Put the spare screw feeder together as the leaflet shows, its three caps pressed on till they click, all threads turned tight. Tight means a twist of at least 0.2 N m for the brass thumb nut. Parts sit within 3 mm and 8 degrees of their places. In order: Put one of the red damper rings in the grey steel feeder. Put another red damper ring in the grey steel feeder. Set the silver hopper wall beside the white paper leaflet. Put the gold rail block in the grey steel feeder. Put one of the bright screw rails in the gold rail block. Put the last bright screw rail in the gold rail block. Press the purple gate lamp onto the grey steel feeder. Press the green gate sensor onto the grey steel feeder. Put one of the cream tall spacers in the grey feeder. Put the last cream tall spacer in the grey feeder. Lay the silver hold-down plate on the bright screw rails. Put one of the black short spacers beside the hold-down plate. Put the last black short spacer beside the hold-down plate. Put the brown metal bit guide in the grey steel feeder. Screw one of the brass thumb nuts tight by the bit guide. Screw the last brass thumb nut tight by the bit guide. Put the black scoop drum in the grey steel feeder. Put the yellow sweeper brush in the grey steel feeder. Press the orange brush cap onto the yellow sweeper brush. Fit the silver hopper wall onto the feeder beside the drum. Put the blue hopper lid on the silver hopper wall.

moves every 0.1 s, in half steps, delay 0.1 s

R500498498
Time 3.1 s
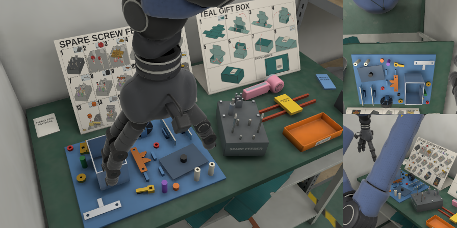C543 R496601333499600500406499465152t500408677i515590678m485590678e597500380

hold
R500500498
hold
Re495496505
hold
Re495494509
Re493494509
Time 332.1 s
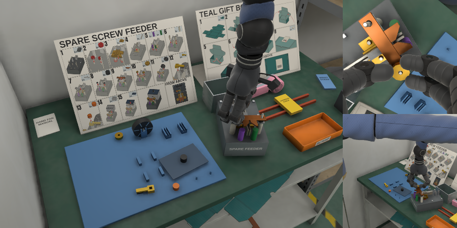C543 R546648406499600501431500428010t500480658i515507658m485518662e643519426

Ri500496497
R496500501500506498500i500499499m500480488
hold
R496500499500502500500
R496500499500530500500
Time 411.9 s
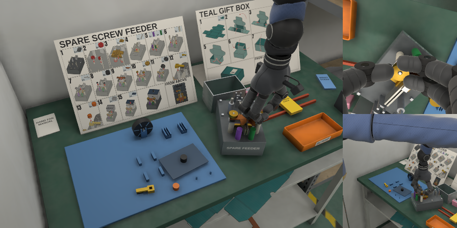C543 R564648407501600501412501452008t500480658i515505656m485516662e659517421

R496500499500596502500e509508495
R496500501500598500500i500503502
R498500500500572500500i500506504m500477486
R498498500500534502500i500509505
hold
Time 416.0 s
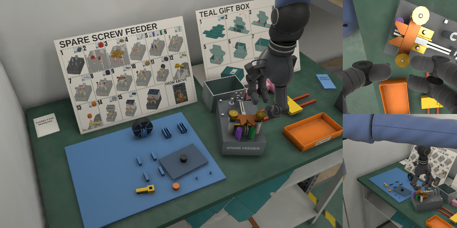C543 R563638406499600501473499596021t500478659i515522660m485521660e664517419

hold
R502498498
hold
hold
hold
hold
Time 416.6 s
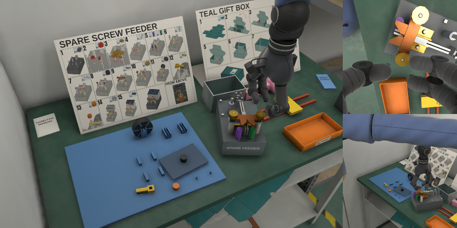C543 R564638406500600501473499596021t500478659i515521660m485521660e664517419

hold
Rt500497503i500502503m500502503
Rt500484513i500517513m500517513
Rt500458521i500542520m500542520
Rt500443514i500556514m500556514
Rt500454504i500548503m500548503
R499496496t500475498
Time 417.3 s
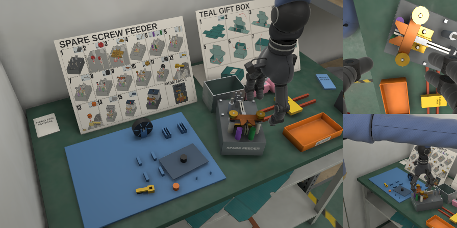C543 R564638406500600501473499596121t500427680i515571681m485571681e664517419

Rt500487497i500512498m500513498
Ri500505499m500505499
hold
R496492497500498500500t500508500i500491500m500491500
R488484498500496500500t500512500i500488500m500488500
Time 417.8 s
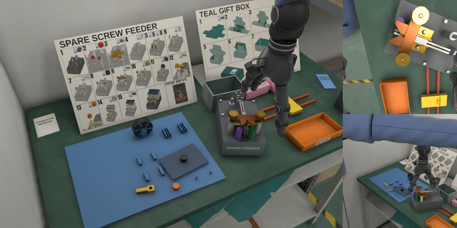C543 R564638406500600501473499596152t500408677i515590678m485590678e663516420

R474478501500486500500t500511499i500489499m500489499
R458480504500470500500t500508499i500490499m500490499e461492513
R448484503500458500500t500506500i500489500m500489500e450492517
R448488503500450500500t500506500i500488500m500488500e454492516
R452490502500444500500t500506500i500488500m500488500
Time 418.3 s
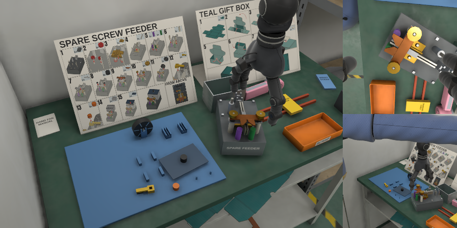C543 R553634407500600500449500586122t500425677i515570678m485570678e652514423

R452490502500442500500t500507500i500488500m500488500
R454492502502442500500t500508500i500488500m500488500
R454494504502444500500t500509500i500488500m500488500
R452496504500444500500t500509500i500488500m500488500
R450496503500444500500t500509500i500488500m500488500e453496508
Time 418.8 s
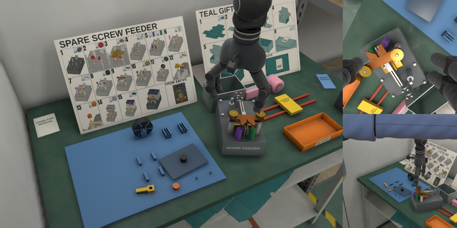C543 R540633409500600500411500546092t500437677i515551678m485551678e639514427

R450496503500444502500t500510500i500488500m500488500e457492508
R452496502500444502500t500510500i500488500m500488500e454496506
R456498502500442500500t500510500i500488500m500488500e458500506
R452496502500442502500t500511500i500488500m500488500e454494504
R452498502500444502500t500512500i500495500m500495500
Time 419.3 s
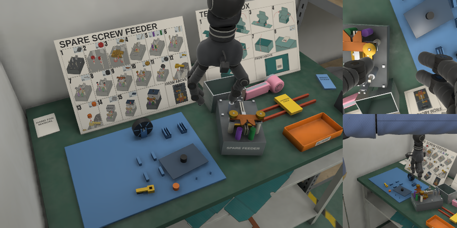C543 R527633411500600500400500492058t500452677i515533678m485533678e625512429

R452496504502444500500t500512500i500495500m500495500
R452498502502444500500t500513500
R452496502500444502500t500503499
R454496502500442502500t500511497i500491498m500490498e456492502
R454496502500442500500t500503500i500499500m500499500e450490501
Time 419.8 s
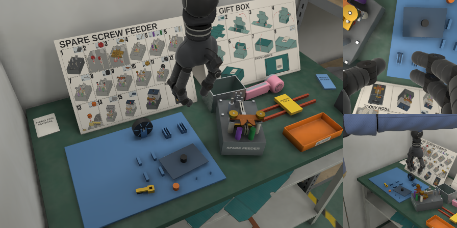C543 R513633412500600500419500441036t500467677i515526678m485526678e611510429

R452496504500444500500t500511497i500493498m500494498
R450498505502444502500t500500501i500504501m500504501
R454504502502444502500t500499501e449494499
R452502502500442500500
R452504502500442500500
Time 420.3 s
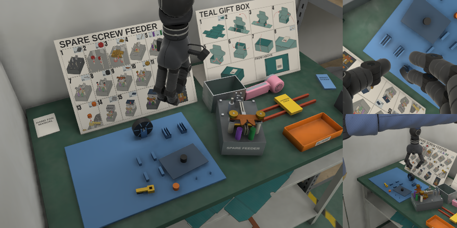C543 R500633414500600500463500407029t500473676i515525678m485524678e597508429

R454508504500444502500
R456510504500444502500
R456514502502442502500e451496493
R456524502502444502500e446498491
R452534502500448500500
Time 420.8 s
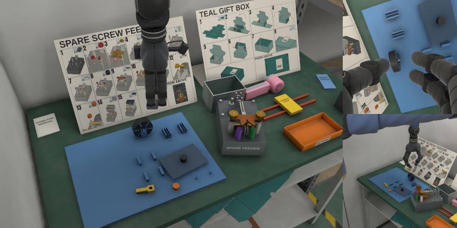C543 R487637416500600500518500402030t500473676i515526678m485525678e583507427

R460546501500462500500
R470552500502480502500
R484548500
R494536499
R500520498
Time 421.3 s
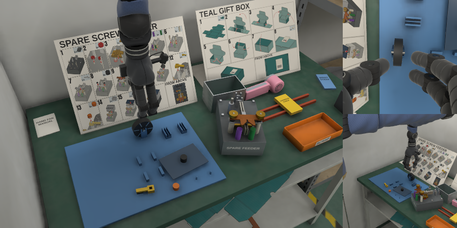C543 R478651417500600500541500409030t500473676i515526678m485525678e573514424

R499506496
R499500496
hold
hold
R498506498
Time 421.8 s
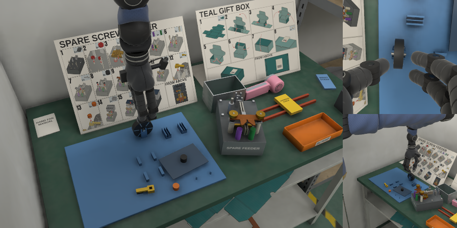C543 R478653417500600501541501409030t500473676i515526678m485525678e573515424

R496516501
R496524501
R498528498500500500500
R499528496
R501524496
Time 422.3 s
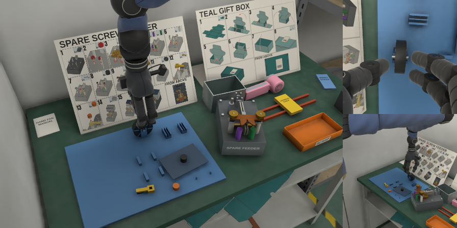C543 R477660417500600500541500409030t500473676i515526678m485525678e571520423

R500516498
R500510498e494506497
hold
hold
hold
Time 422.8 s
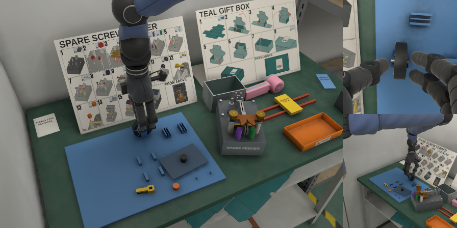C543 R477663417500600500541500409030t500473676i515526678m485525678e570521422

Rt500504500i500496500m500496500
R500494498t500505500i500495500m500495500
Ri500495500m500495500
Rt500505500i500495500m500495500
Rt500504500i500495500m500495500
Rt500505500i500495500m500495500
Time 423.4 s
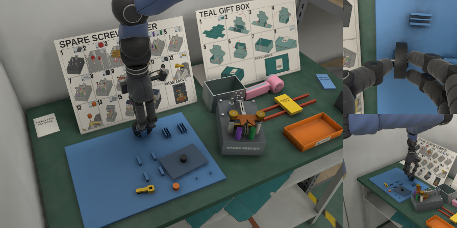C543 R477663417500600500541500409018t500479676i515519678m485519678e570521422

Rt500501500i500499500m500499500
Rt500505498i500496498m500495498
Rt500511495i500491496m500491496
Rt500515493i500488495m500488495
Rt500514494
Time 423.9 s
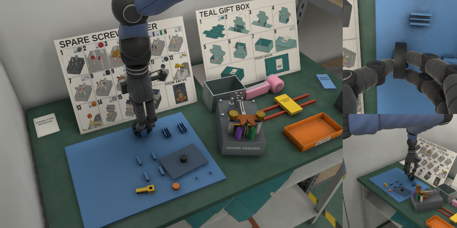C543 R477663417500600500541500409013t500482676i515517678m485517678e570521422

Rt500514494m500488496
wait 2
R500492498
R500486498
R500484498
R500482498
R500482498
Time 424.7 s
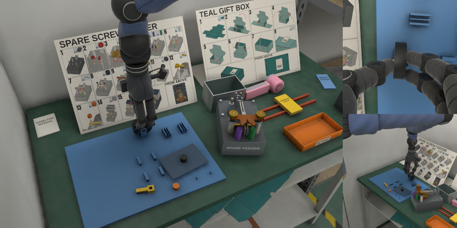C543 R477661417500600500541500409013t500482676i515517678m485517678e571519423

R499478496
R499468496
R502456498
R504440497
R506428499500504500500
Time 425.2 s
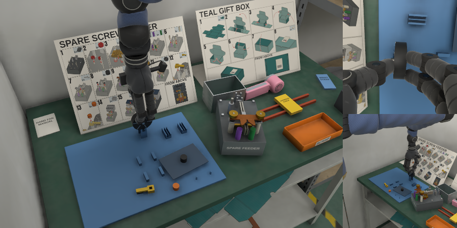C543 R478653417500600500541501409013t500482676i515517678m485517678e574513424

R518418502500510498500
R531412504500512498500e538452511
R550416509500514500500e558454512
R567428515500516500500e575460514
R583446519498516498500
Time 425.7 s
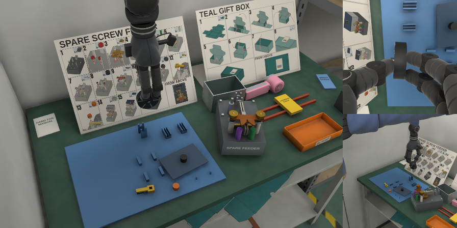C543 R487631420499600501531502405013t500482676i515517678m485517678e589501428

R592462522498516498500
R598480523500516498500
R598488523500516498500
R598494521500516498500
R598496521500516498500e596500497
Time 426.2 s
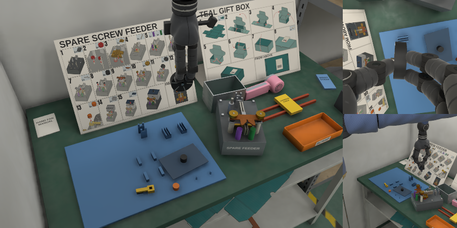C543 R513624427499600501516501401013t500482676i515517678m485517678e617499429

R600498523500516498500e596500493
R600498523500516498500e593506489
R598500523500514500500e595506485
R596506523500512500500
R588514520500508498500
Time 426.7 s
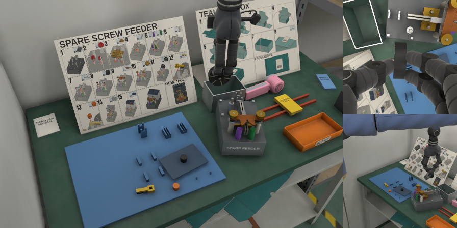C543 R541624434499600501501501400013t500482676i515517678m485517678e644500426

R573524516
R543536508
R514544500
R502540498
R500528498e494508503
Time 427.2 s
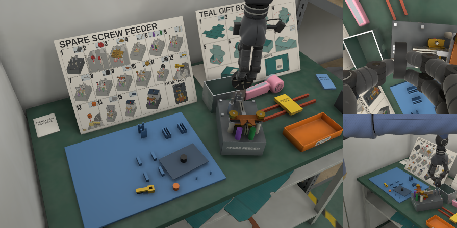C543 R554634437500600500499500400013t500482676i515517678m485517678e651505424

R499512496
hold
R501496496
hold
hold
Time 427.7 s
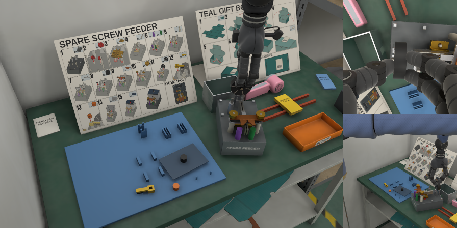C543 R554637437500600501499501400013t500482676i515517678m485517678e651505424

hold
R498496498
R498496498
hold
hold
R500498498498500500500
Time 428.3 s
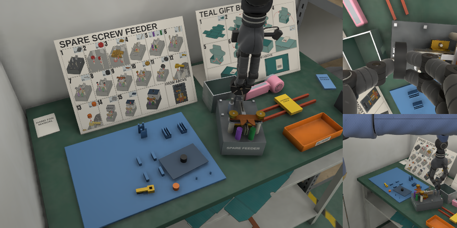C543 R554637438500600501499501400013t500482676i515517678m485517678e650505424

R502500498
R502500498498500502500
R499500496
R499500496
R499500496
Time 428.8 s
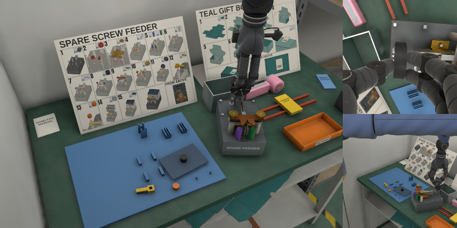C543 R554638438499600499499499400013t500482676i515517678m485517678e651506424

R500502498
R500504498
hold
hold
hold
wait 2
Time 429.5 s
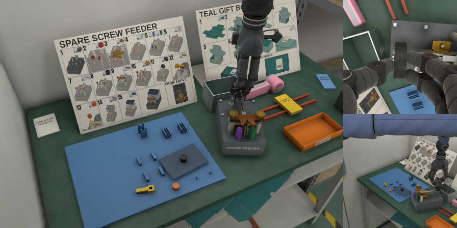C543 R554640438499600499499499400013t500482676i515517678m485517678e651506424

R501496496
Rt500514495i500489496m500487495
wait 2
R501502496
R503508496
R503512496
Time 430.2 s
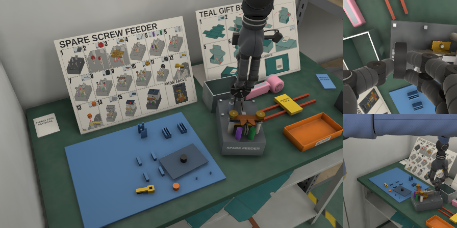C543 R554640438499600499499499400013t500482676i515517678m485517678e651507424

R501516496
R500518498
R500518498
R499514496
R499510496
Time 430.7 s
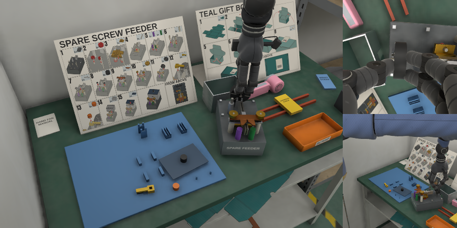C543 R555646438499600499499499400013t500482676i515517678m485517678e650509424

R499506496
R499504496
R500502498
R500500498
R499498496
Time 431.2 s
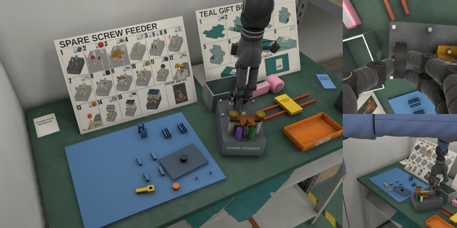C543 R555648438499600499499499400013t500482676i515517678m485517678e649510425

hold
hold
Rt500510496i500492497m500490496
Rt500504499i500497499m500497499
Rt500499500i500501500m500501500
Rt500498500i500502500m500502500
Rt500498500i500502500m500502500
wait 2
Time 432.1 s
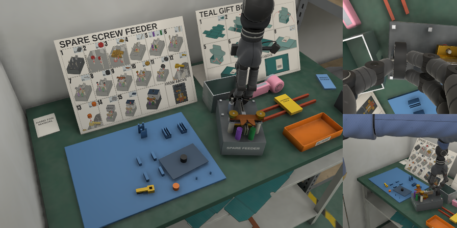C543 R554648438499600499499499400018t500479677i515520678m485519678e649510425

R500488498
R500480498
R501472496m500501500
R501464496t500499500i500501500
R500460498m500501500
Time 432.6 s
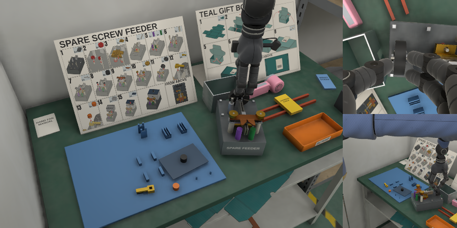C543 R555644438499600499499499400019t500479677i515520678m485520678e651508424

R500462498m500501500
R500474498e500484500
hold
hold
R501498496
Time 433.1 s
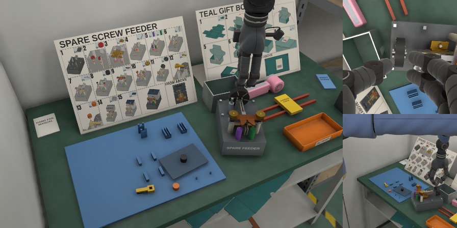C543 R554638438499600499499499400021t500478677i515521678m485521678e651505424

Rt500499500i500501500m500501500
Rt500490504i500510503m500510503
Rt500472507i500532506m500532506
Rt500445503i500548503m500548503
Rt500444496i500556496m500556496
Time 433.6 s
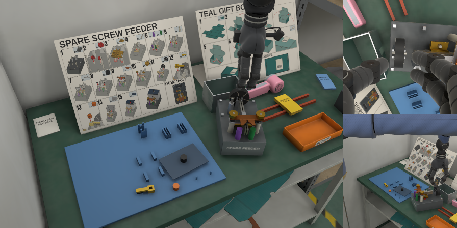C543 R555638438499600499499499400062t500458683i515542683m485542684e652505424

Rt500464494i500539494m500539494
Rt500482495i500521495m500521495
Rt500492497
Rt500495498
R497496496t500503500i500496500m500497500
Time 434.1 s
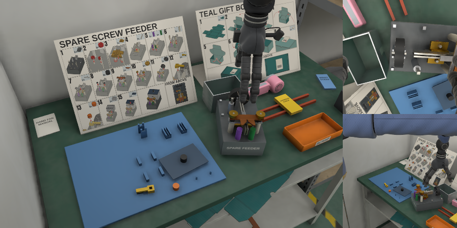C543 R555638438499600499499499400152t500408677i515589678m485590678e652505424

R493488491500502500500t500512500i500488500m500489500
R488478483t500512500i500488500m500489500
R476476473500506500500t500510499i500489499m500490499
R462480461500512498500t500508499i500489499m500490499
R449486448502522498500t500507500i500489500m500490500
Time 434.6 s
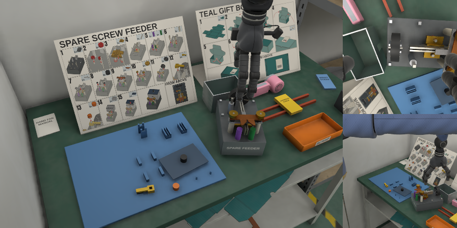C543 R551634434499600499495499400130t500422677i515574678m485576678e648504425

R439488440502532500500t500506500i500488500m500489500
R436492432500538500500t500507500i500487500m500488500
R432494428498540498500t500508500i500488500m500489500e429502514
R430496429500542498500t500508500i500488500m500488500e423500514
R430496429500542500500t500508500i500488497m500488500e427508510
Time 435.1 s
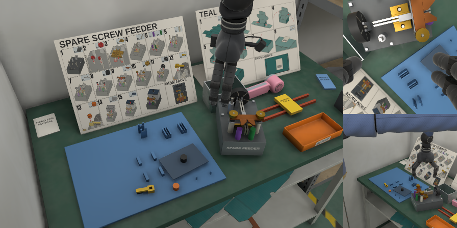C543 R533633416500600500462500407100t500434677i515555678m485558678e629505429

R432496426500542500500t500509500i500488492m500488497e424512508
R432498428500542500500t500510500m500488491e420514505
R430498429500542500500t500510500i500495493m500490489
R432498428500542500500t500509499i500496493m500495493
R430498429500542500500t500512491i500497494m500497494e415516495
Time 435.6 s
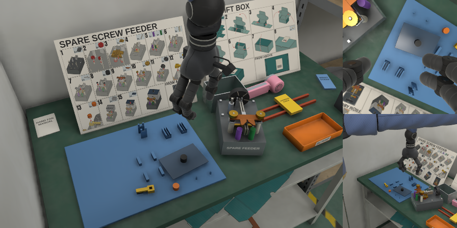C543 R513633397500600500428500430069t500448677i515539668m485539668e605509429

R430500429500542500500t500512486e416514493
R432508428500542500500t500507496i500498498m500498497e416524489
R434520430500542500500t500503504i500496499m500496498e407510484
R439536438500542500500t500499501i500501500m500501499e407502480
R442548443500542502500t500502494i500501500m500501500e423526480
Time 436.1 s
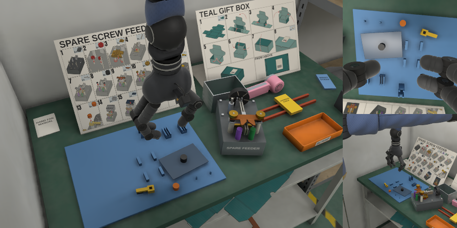C543 R494636378500600500406501465052t500461670i515535663m485535663e578511425

R453566452500542502500t500503496i500498500m500498500e443556481
R465580462500540502500t500499497i500501500m500501500e457570482
R476580473500530502500t500499497e467564482
R485580482500520502500
R492572487500512502500
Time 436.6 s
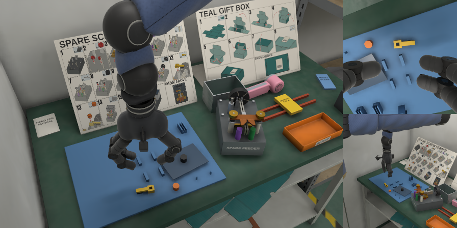C543 R483657368501600500400501500052t500462663i515536663m485536663e564527420

R497558492
R497542494e505544493
R500528498e509538495
R502514498
R500502498
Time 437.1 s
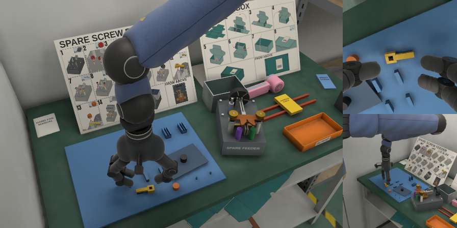C543 R482670367500600500400500503053t500462662i515537663m485537663e564537418

hold
hold
R500508498
R501520496
R501526496
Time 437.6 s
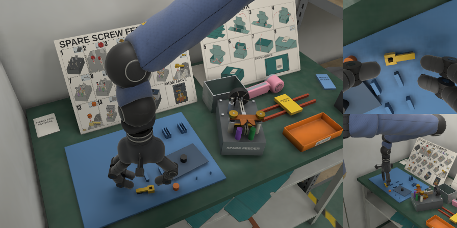C543 R482673367500600500400500503053t500462662i515537663m485537663e564539417

R499526496502498500500
R500522498
R500514498
R502506498
hold
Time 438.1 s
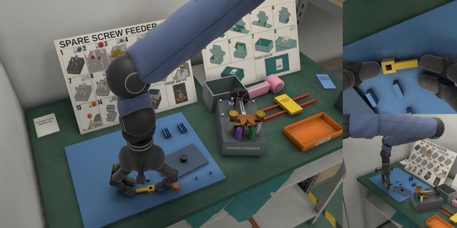C543 R482679367500600501400500502052t500462662i515537663m485537663e564542416

hold
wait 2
Rt500503497i500495497m500495497
Rt500505497
Ri500495498m500495498
Ri500497499m500497499
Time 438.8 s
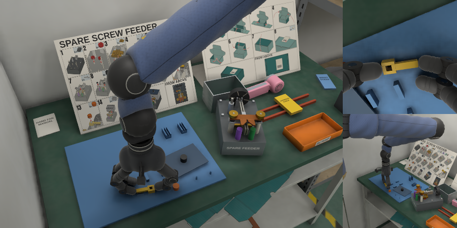C543 R483679367500600501400500502045t500466659i515533661m485532661e564542416

Rt500497502i500499499m500494499
hold
Rm500495500
Rm500495500
Rm500495500
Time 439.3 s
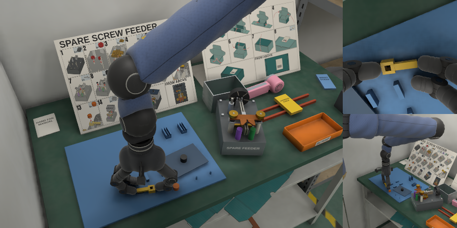C543 R482679367500600501400500502043t500463661i515532660m485525660e564542416

Rm500495500
Rm500495500
Rm500495500
Rm500495500
Rm500495500
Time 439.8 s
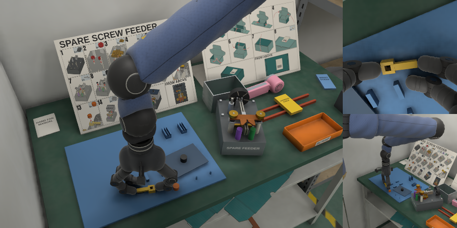C543 R482679367500600501400500502040t500463661i515532660m485518660e564542416

Rm500495500
Rm500495500
Rm500495500
Rm500495500
Rm500495500
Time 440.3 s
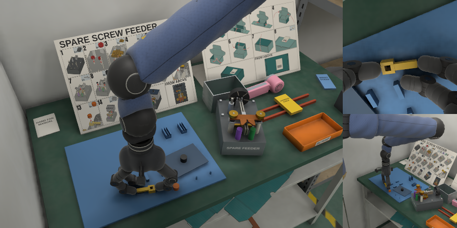C543 R482679367500600501400500502036t500463661i515532660m485510660e564542416

Rt500502498i500499500m500500499
Rt500505497i500497500m500500499
Ri500495500m500498500
Rt500500501i500499499m500499500
Rt500501500i500497498m500498499
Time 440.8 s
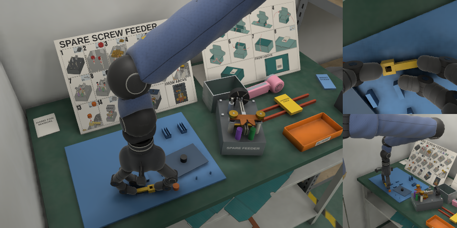C543 R482679367500600501400500502032t500465659i515532661m485507659e564542416

Rt500503500i500496498m500498499
Rt500504499
Rt500504498m500498499
hold
hold
